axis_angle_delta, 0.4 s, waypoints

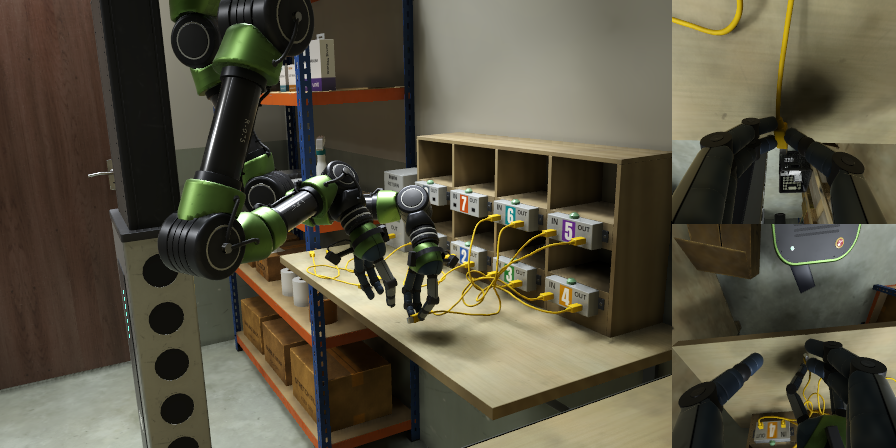R 284 -214 988, 26 0 -96, 0 100 0, 46, tips 0 -31 145, 12 31 147, -12 32 146. L 399 -169 910, -19 -6 -98, -1 -100 7, 6, tips 0 9 143, 12 -15 146, -12 -14 146. Base. Camera -247 -1193 1402, 40 89 -23, 91 -42 -5

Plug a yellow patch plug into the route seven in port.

right position: 0.0 0.0 0.0; gripper: 4.6; thumb: 0.0 0.0 0.0; index: 0.0 0.1 0.0; middle: 0.0 0.0 0.0
left position: -2.1 9.1 0.4; rotation: -0.08 -0.37 -0.92 34.5; gripper: 0.0; thumb: 0.0 -2.4 -1.4; index: 0.0 2.1 -0.9; middle: 0.0 2.2 -1.0
base: 0.0 0.0 0.0
